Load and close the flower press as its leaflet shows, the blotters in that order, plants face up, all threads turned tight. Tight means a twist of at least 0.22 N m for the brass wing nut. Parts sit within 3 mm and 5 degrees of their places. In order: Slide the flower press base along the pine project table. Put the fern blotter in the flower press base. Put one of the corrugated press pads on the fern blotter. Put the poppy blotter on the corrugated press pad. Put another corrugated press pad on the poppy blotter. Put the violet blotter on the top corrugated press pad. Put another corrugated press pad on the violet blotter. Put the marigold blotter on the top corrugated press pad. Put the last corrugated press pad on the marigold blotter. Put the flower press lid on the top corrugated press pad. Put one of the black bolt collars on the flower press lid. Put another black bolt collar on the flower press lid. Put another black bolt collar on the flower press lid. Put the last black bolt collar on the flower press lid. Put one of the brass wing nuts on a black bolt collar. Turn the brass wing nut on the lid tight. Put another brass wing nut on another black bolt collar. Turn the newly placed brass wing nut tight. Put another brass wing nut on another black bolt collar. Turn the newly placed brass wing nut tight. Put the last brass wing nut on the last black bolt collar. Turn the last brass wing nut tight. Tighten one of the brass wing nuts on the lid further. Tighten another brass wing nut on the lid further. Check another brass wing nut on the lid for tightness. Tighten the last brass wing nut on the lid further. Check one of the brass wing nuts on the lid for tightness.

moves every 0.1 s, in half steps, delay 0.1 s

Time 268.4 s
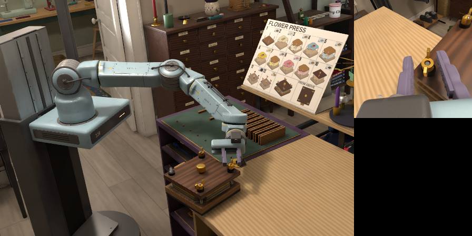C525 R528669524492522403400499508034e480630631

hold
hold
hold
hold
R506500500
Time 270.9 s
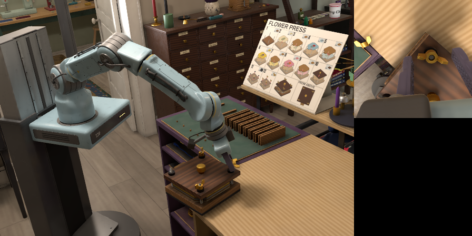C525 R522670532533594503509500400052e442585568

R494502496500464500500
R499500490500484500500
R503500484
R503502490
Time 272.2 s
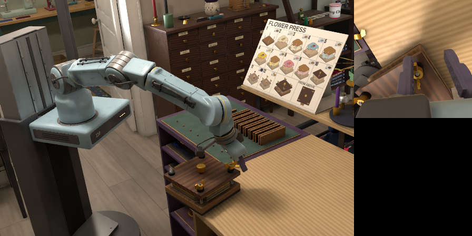C525 R529670527531595511532500405042e447601565

R486502463
R470502472
R457500482
R454500492
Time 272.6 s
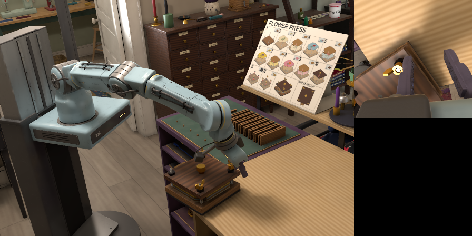C525 R527670520531594510532500405042e447607564

R461500512
R473500527
R484500537
R496500538
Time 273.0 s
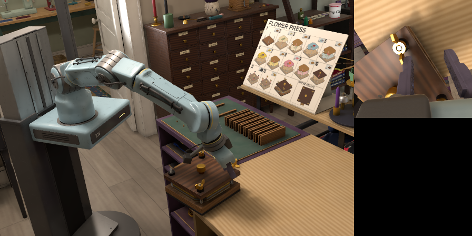C525 R519670522531594510531500405042e439595560

R514500535
R532500530
R541500520
R546500508
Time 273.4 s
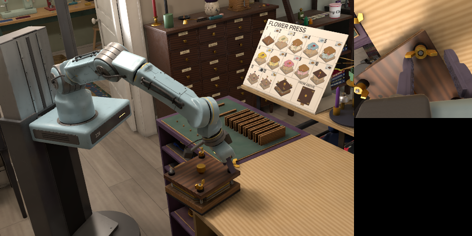C525 R521670529531595510531500405042e440591563

R539502488
R529502472
R516500465
R504500460
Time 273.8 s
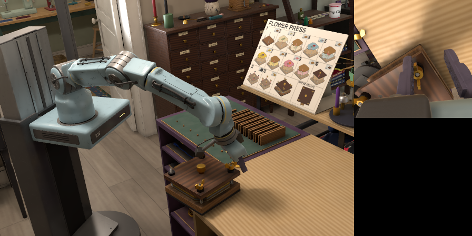C525 R529670527531595511532500405042e447601565

R484502463
R468502472
R459500482
R454500492
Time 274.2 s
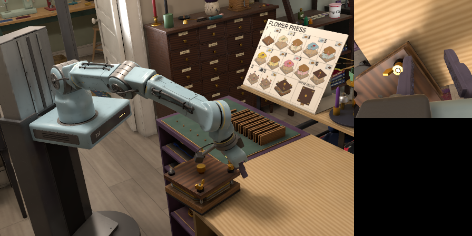C525 R527670520531594510532500405042e447607564

R460500510
R473500527
R486500537
R496500540
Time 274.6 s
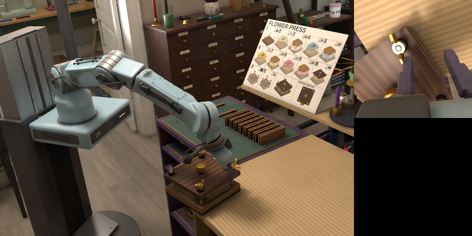C525 R519671521531594510531500405042e439595560

R514500537
R530500530
R541500518
R546500508
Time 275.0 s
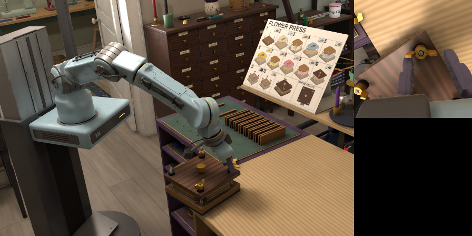C525 R521671529531595510531500405042e440591563

R542502490
R529502472
R514502463
R504500460
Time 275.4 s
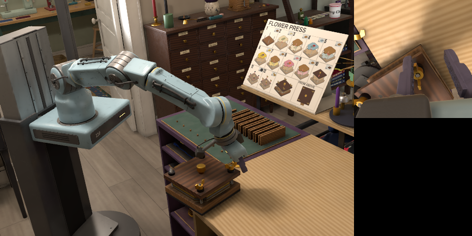C525 R529671526531595511532500405042e448604565

R486502463
R468502470
R457500482
R456500492
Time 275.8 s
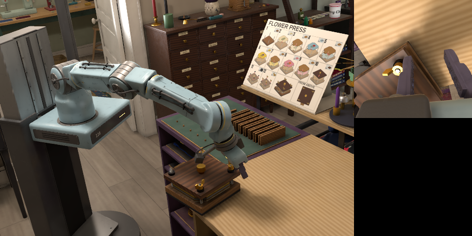C525 R526671520531594510532500405042e447607564

R460500510
R471500528
R484500537
R496500540
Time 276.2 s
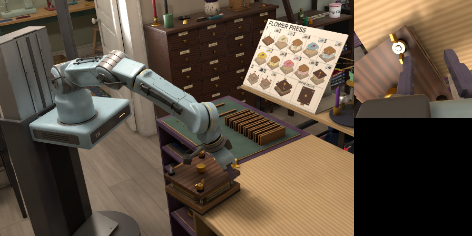C525 R518671521531594510531500405042e439596560

R514500537
R532500530
R543500518
R546500508
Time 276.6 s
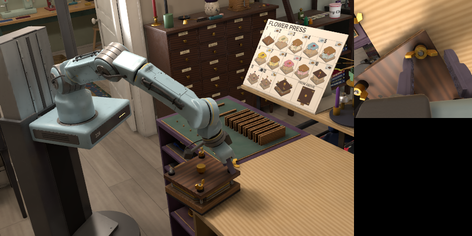C525 R521671529531595510531500405042e440592563

R540502490
R529502472
R514500463
R504500460
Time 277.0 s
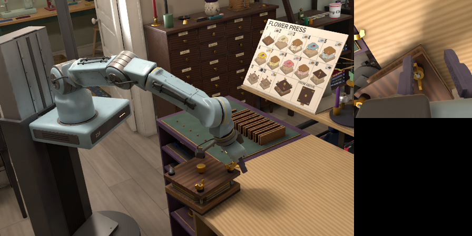C525 R529671526531595510532500405042e448604566

R486502463
R468504472
R457500480
R456500492
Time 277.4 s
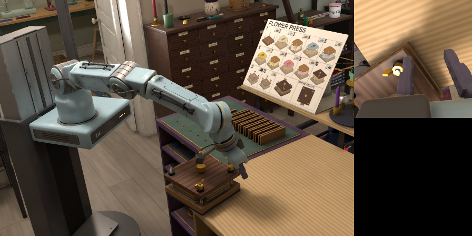C525 R526671520531595510532500405042e447607564

R463500512
R471500528
R484500537
R496500540
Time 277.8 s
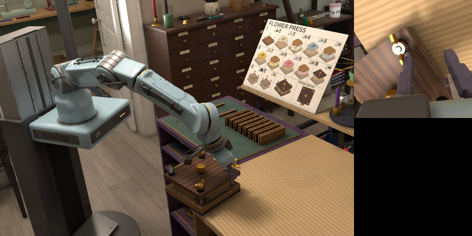C525 R519671522531594510531500405042e439596561

R514500537e504488506
R528500529
R525504511
R516506497500498500500
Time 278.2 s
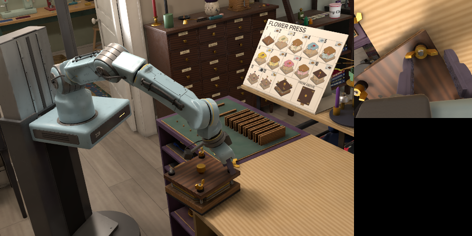C525 R520671528531595510531500405042e439592562

R510506491
hold
hold
hold
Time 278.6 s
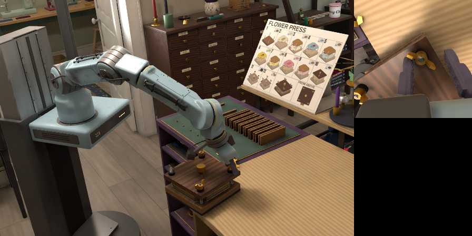C525 R522672528530595511532500405042e441594562

R504502496500502498460
R504502496500502500460
R504502496498500500460
hold
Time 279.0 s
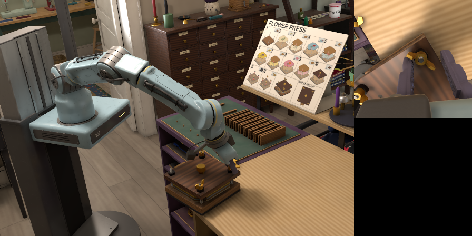C525 R522672528530595511532501405032e441594562

hold
hold
hold
hold
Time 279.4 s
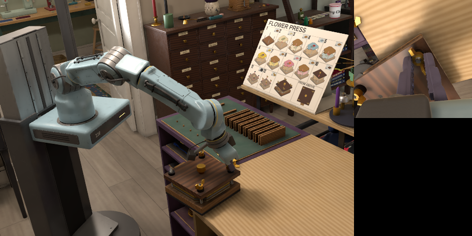C525 R522672528531595510532500405015e441595562

R504502504500532500500
R506502504500564500500
R506502502500578500500
R506502502502578500500
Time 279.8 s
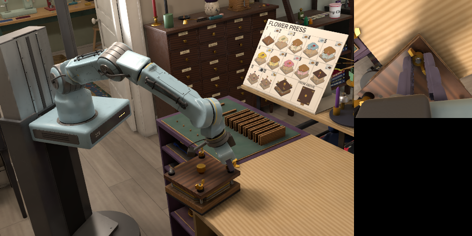C525 R523672528532595502510499400015e442591565

R506502500502580500500
R506502500500580500500
R506502498500578500500
R506502496500580500500
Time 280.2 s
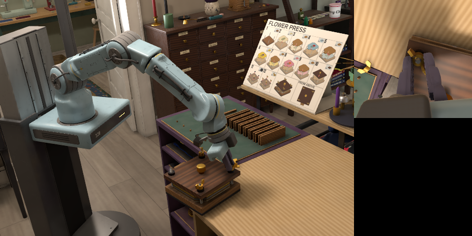C525 R524672528529595485453500411015e449585575

R506502496500580500500
R504502494500580500500
R504502494500580500500
R504500494498574500500
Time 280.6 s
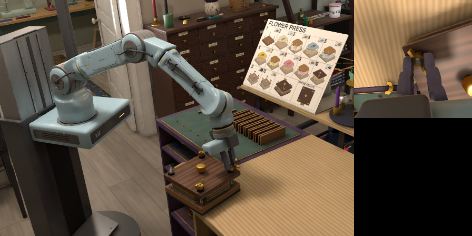C525 R525672527516595472412500452015e459588587

R502500496498548500500
hold
hold
R502502496500536500500
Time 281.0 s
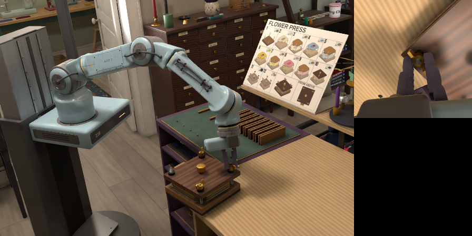C525 R525672526506595469401501484015e464593591

R502500492500566500500
R502502492500568500500
R502500492498562500500
R502502494498554500500
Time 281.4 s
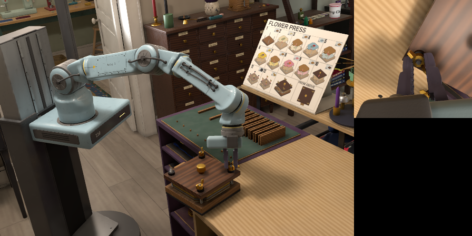C525 R525672525494595470402500519015e467603591

R502502496498536500500
hold
hold
R500502500500500500500
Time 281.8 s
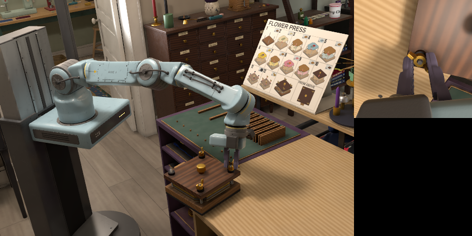C525 R525672525487595472409500542018e467613587

hold
hold
R502502500
hold
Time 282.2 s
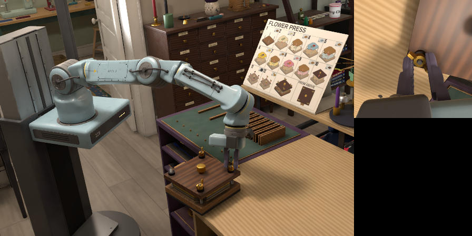C525 R525672525488595472408500540017e467611588

hold
hold
hold
hold
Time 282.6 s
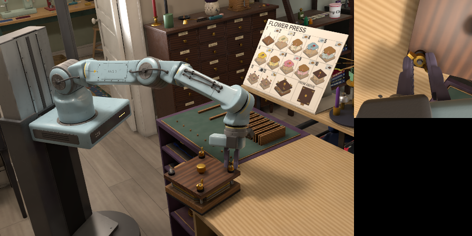C525 R525672525488595472408500540017e467612587

hold
hold
hold
hold
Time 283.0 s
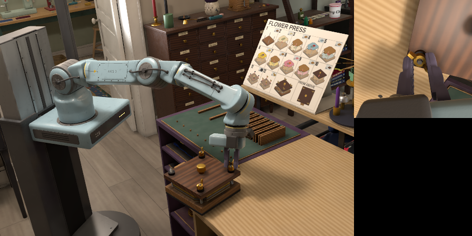C525 R525672525488595472408500540017e467612587

hold
hold
hold
hold
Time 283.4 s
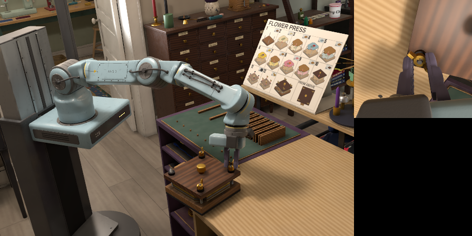C525 R525672525488595472408500540017e467612587

hold
hold
hold
hold
